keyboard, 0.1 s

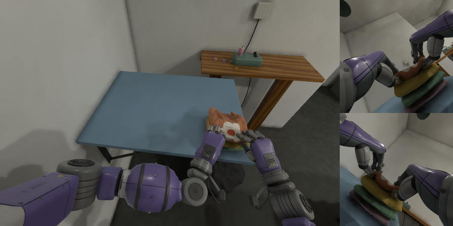R 257 458 296, -16 47 87, -15 -88 45, 4, tips 16 33 125, 22 53 126, 5 52 127, -13 47 122. L 174 451 307, 37 47 80, -26 88 -39, 4, tips 15 -34 125, 21 -53 126, 4 -52 127, -13 -47 122. Base. Head 8 48. Camera 545, 0 74 67, 100 0 0

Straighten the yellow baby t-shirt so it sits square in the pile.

R> x4 thumb -1 -7 6 index 1 7 4 middle 0 5 2 ring -1 5 1 L> x4 thumb -2 8 7 index 1 -7 5 middle 0 -6 3 ring -1 -4 0
